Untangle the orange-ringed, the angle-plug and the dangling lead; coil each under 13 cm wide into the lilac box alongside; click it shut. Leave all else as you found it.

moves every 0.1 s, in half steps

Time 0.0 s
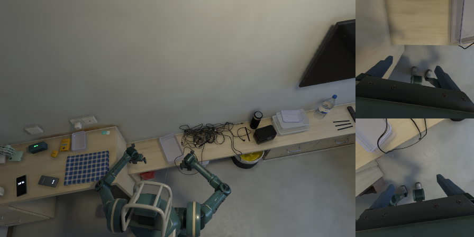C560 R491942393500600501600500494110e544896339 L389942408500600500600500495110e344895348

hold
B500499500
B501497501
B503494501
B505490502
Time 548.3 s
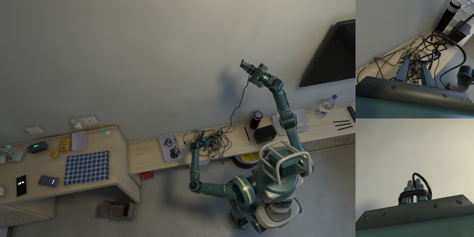C560 R568749476421477557528404499009e644827426 L530949459550565558576500435030e502918352

L470478472
L482486481
L493494494
L500500500
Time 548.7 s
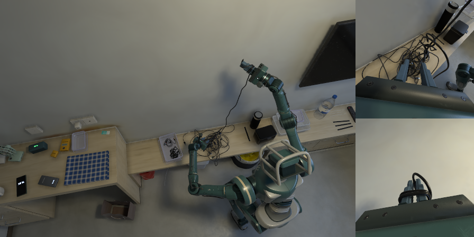C560 R568749475421477557528404499009e644827426 L526946455550564558576500435030e500916348

hold
hold
hold
hold
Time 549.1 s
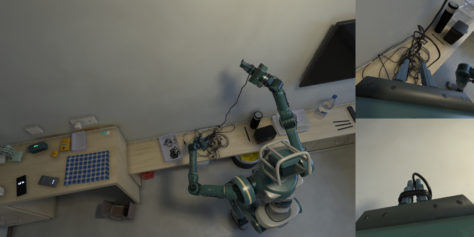C560 R568749476421477557528404499009e643827426 L526946455550564558576500435030e500916348

hold
hold
hold
hold
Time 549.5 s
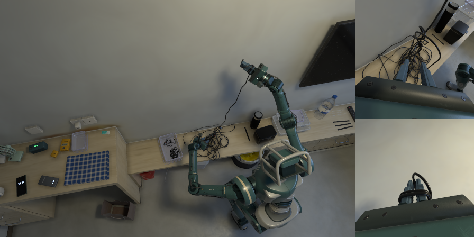C560 R568749476421477557528404499009e644827426 L526946455550564558576500435030e500916348

hold
hold
hold
hold
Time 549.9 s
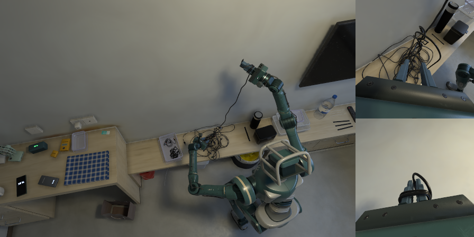C560 R568749476421477557528404499009e644827426 L526946455550564558576500434030e500916348

hold
hold
hold
hold
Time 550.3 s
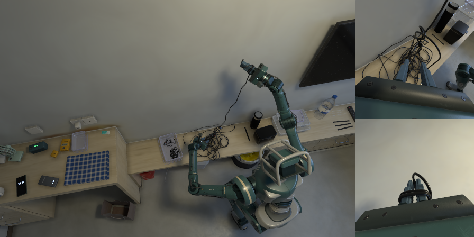C560 R568749476421477557528404499009e644827426 L526946455550564558576500434030e500916348

hold
hold
hold
hold
L519478515503508497515
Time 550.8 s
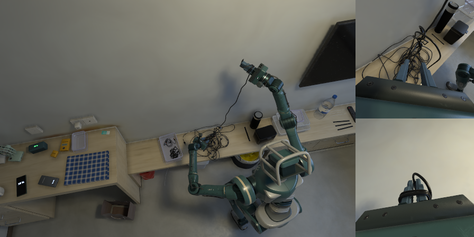C560 R568749476421477557528404499009e644827426 L526946455550564558576500434030e500916348

L538458532506516493500
L550446541506522493500
L548448538506522493500
L547456536506518493500
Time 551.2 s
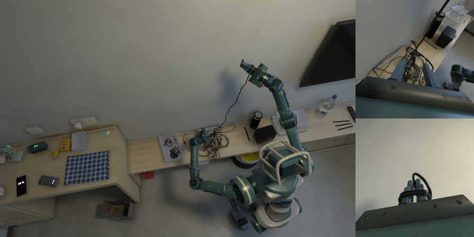C560 R568749476421477557528404499009e644827426 L535936462561560553566499425045e503916359

L545470536506514493500
L540494532505510497500
L536514529502504499500
L535526527
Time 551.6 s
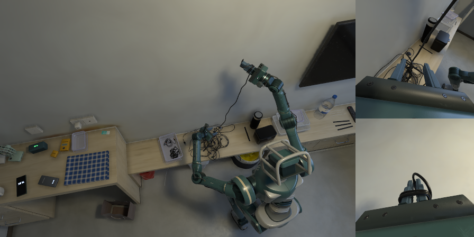C560 R568749476421477557528404499009e644827426 L543934469566556549560500420045e507917368

L535530525e516508520
L535530525
L531526524
L521516515
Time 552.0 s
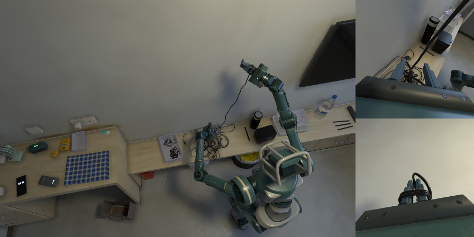C560 R568749476421477557528404499009e644827426 L550939474566556550560500420045e511919372

hold
hold
hold
L495502503500484500500
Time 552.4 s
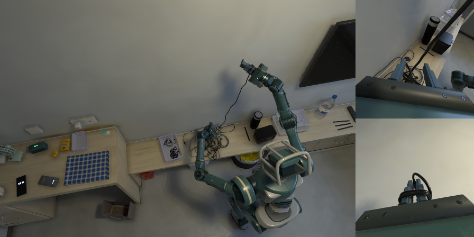C560 R568749476421477557528404499009e644827426 L551941475566556550560500420045e512919373

L492502506500470500500
L492500506500464500500
L492500506500464500500
L492500506500462500500
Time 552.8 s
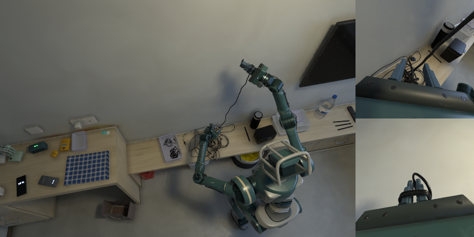C560 R568749476421477557528404499009e644827426 L550941476553556564577500437045e509920367

L490500506500462500500
L490498506500462500500
L491500504500464500500
L491500504500464500500
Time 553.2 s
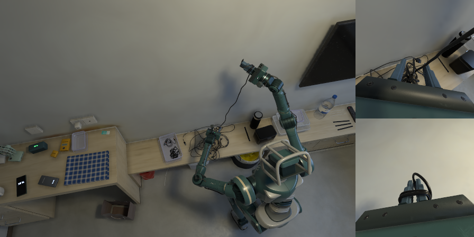C560 R568749476421477557528404499009e644827426 L548941477531556577593500462045e508920364

L489500503500462500500
L489500503500462500500
L489500503500462500500e517518508
L489500503500462500500
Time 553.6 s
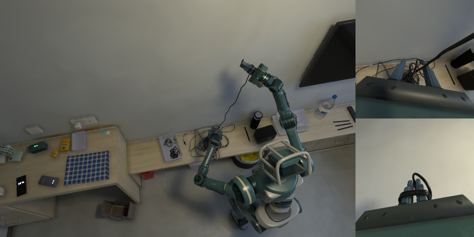C560 R568749475421477557528404499009e644827426 L546941478510556582599500488045e510924365

L487500503500462500500
L487500501500462500500
L488500499500462502500
L488500499500462502500
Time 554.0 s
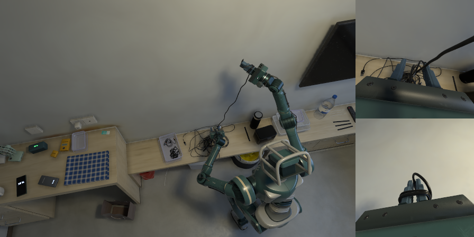C560 R568749476421477557528404499009e644827426 L543941478487556582599500515045e516929368

L488500499500462500500
L488500497500462500500
L490500498500466500500
L494500499500478500500
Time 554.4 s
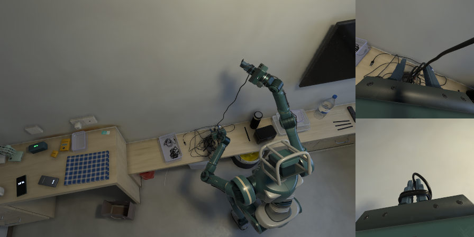C560 R568749476421477557528404499009e644827426 L541941478467556576592500539045e523933373

L496500499
hold
hold
L519490472500500500491
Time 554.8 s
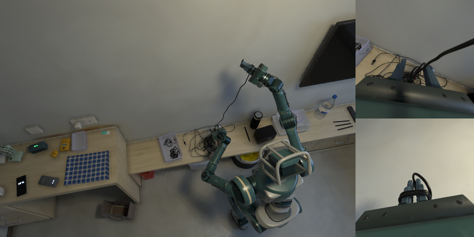C560 R568749476421477557528404499009e644827426 L541941477466556575591500541045e524933374

L538480445e494506484
L546474431
L545476433
L540488438501500502500
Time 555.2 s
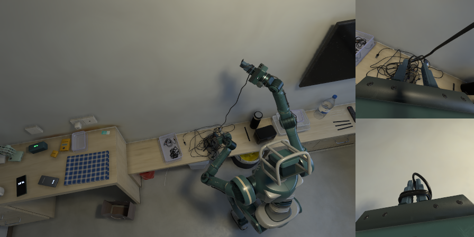C560 R568749476421477557528404499009e644827426 L550936463466556576591500541036e523935370

L534504442503498503500
L517532455509494506500
L504554466517492508497
L496570472520492509500e500526440
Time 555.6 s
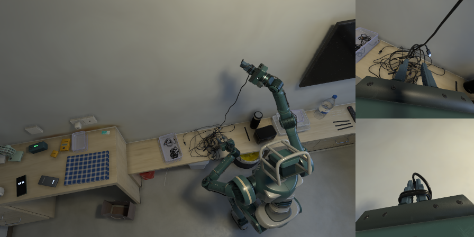C560 R568749476421477557528404499009e644827426 L553944455460547579589500545033e524940362

L496574474520492511500e501524443
L494574476520490511500e508524449
L491570477518490511500e511522455
L483554494515494508500
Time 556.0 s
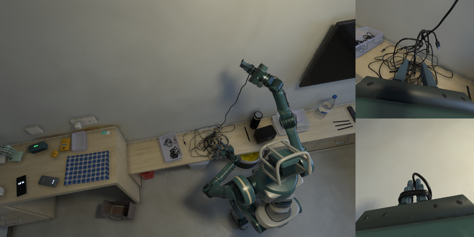C560 R568749476421477557528404499009e644827426 L551959450452533581586501551033e526945352

L476540513
L468526529504500501500
L464518537
L462514540500500500500
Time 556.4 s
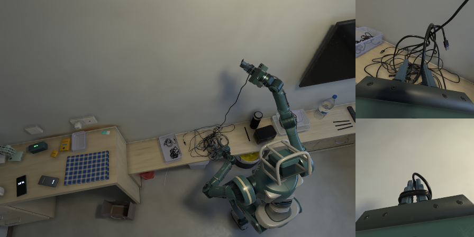C560 R568749476421477557528404499009e644827426 L545964455451530582586500551033e525945351

L466514537
L478508523
hold
hold
L500500500
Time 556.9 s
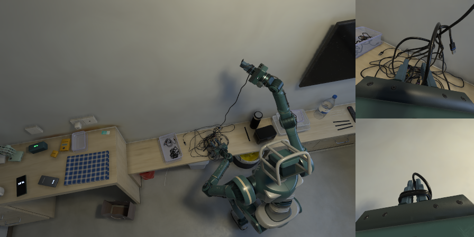C560 R568749476421477557528404499009e644827426 L541965460451531582586500551033e525944353

hold
L493504511e496494509
L486510523
L478514532
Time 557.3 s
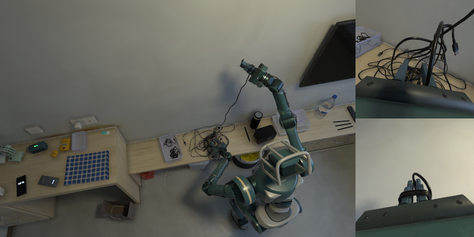C560 R568749476421477557528404499009e644827426 L539967463451531582586500551033e524943355

L478514532
L478514532
L477514534
L477514534
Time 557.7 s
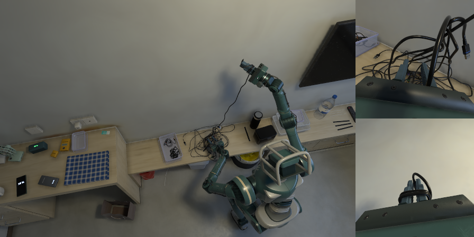C560 R568749476421477557528404499009e644827426 L534970470451531582586500551033e526943359

L476514531
L485510521
L494504509
hold
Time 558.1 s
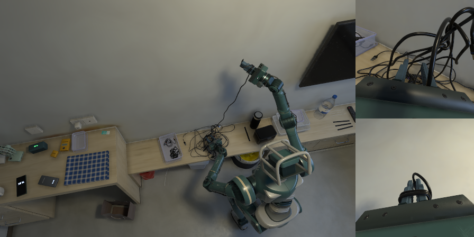C560 R568749476421477557528404499009e644827426 L531971474451531582586500551033e527942361

hold
hold
R491500467 L493500513e499492514
R483500436 L487498528e500490525
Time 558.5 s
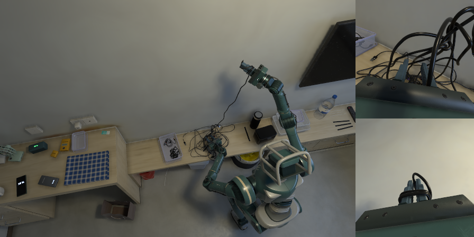C560 R567749471421476557528404499009e644828427 L530971476451531582586500551033e526942362

R476498420499500498500 L483496535
R477498426 L484498531
R485496451 L489498520
L496500507
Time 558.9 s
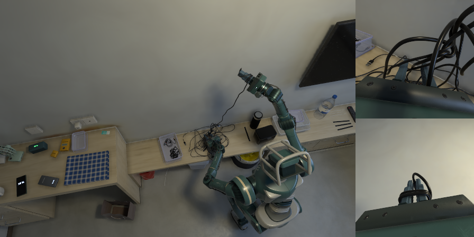C560 R563748459421478557527404500009e642828425 L528971481451531582586500551033e527940367

hold
hold
R500500500
hold
L500500500500500500467
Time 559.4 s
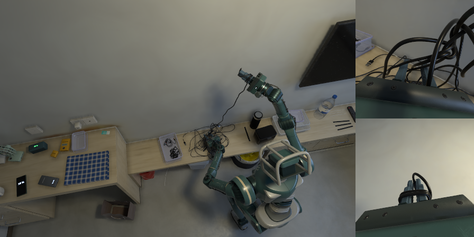C560 R563748459421478557527404500009e642827425 L528971481451531582586500551033e527940367

hold
hold
hold
hold
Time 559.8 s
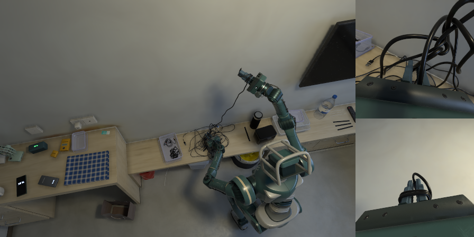C560 R563749459421478557527404500009e642827425 L528971481451531582586500551009e527940367

hold
hold
hold
hold
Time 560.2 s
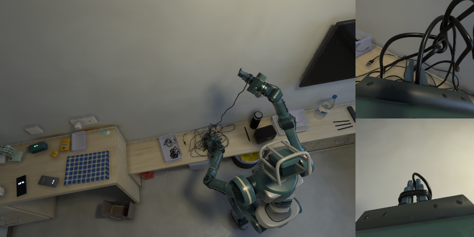C560 R563749459421478557527404500009e642827425 L528971481451531582586500551007e527940367

hold
hold
hold
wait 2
R500498500
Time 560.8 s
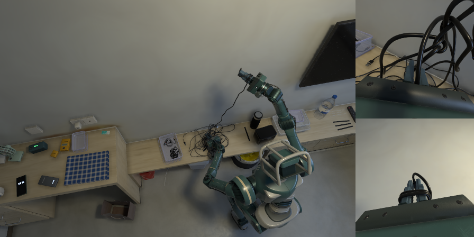C560 R563748459421478557527404500009e642827425 L528971481451531582586500551007e527940367

hold
R500496498
Re502498507
R500496498
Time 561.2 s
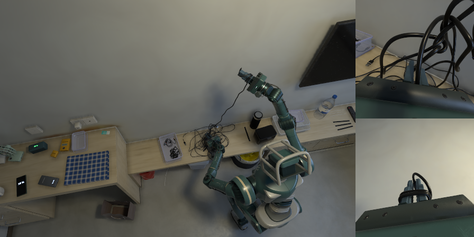C560 R563748459421478557527404500009e642827424 L528971481451531582586500551007e527940367

hold
R500498500
R500494498
R500494500e501496502 L500500500e502494500
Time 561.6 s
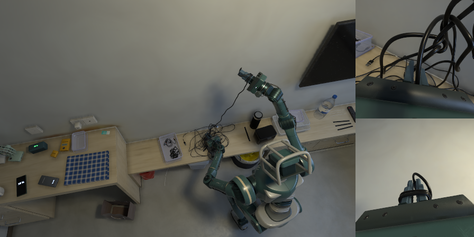C560 R563747459421478557527404500009e642826424 L528971481451531582586500551007e528939367

R500494500
hold
R500496500
R500492500e501494502 Le502494500
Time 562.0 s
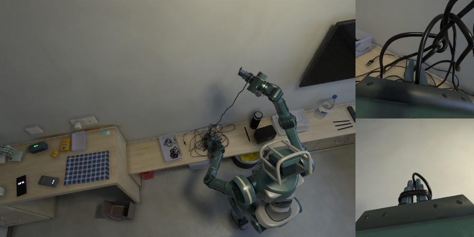C560 R563746459421478557527404500009e642825424 L528971481451531582586500551007e528939367

R500492498
R502494499
R502494500e501496502 Le502496500
R500492500e501494502
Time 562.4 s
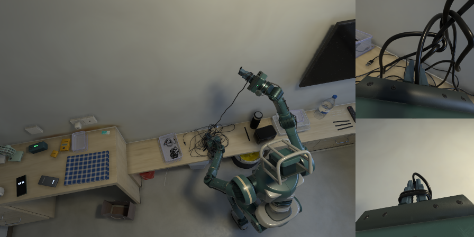C560 R563745459421478557527404500009e642824425 L528971481451531582586500551007e528937367

R500492500e501492502
R500492500e502492499
R502490499e500492498
R502490499e500492498
